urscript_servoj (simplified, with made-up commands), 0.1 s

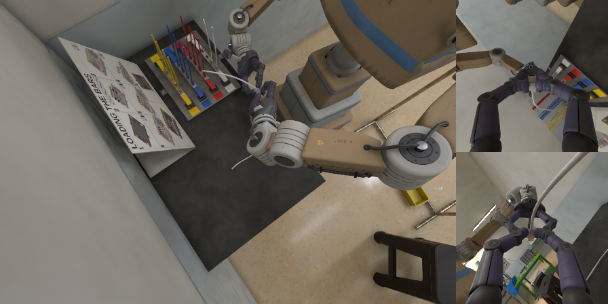R joints 19 7 -24 68 -54 37 151, 404 29 214, 24 90 37, 58 17 -80, 7, tips 0 -13 145, 0 10 146. L joints 89 23 -108 69 -39 58 14, 395 46 213, -40 -76 -51, 60 21 -77, 8, tips 0 13 130, 0 -12 131. Torso joints 534. Base. Camera 629 321 860, -11 -22 -97, -91 42 0
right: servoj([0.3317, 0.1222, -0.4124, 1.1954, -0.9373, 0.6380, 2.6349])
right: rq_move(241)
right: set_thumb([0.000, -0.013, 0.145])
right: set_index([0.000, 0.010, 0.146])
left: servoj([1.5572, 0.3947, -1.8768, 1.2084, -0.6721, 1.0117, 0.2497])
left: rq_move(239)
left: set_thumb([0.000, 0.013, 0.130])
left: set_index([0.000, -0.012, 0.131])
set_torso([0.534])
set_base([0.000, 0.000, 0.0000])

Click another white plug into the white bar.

right: rq_move(255)
right: set_thumb([0.000, 0.011, 0.132])
right: set_index([0.000, -0.024, 0.123])
left: rq_move(231)
left: set_thumb([0.000, 0.016, 0.130])
left: set_index([0.000, -0.015, 0.131])
